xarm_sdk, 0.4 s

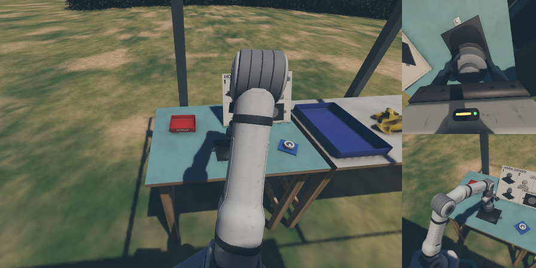R 503 -357 153, -1 0 -100, -75 66 0, 82. Camera -2 109 668, 67 -37 -65, -48 -88 0
arm.set_servo_cartesian([502.7, -357.3, 152.6, 179.7, -0.5, -131.1])
arm.set_gripper_position(637)

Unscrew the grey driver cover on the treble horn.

arm.set_servo_cartesian([503.0, -357.4, 152.6, 180.1, -0.4, -131.1])
arm.set_gripper_position(491)
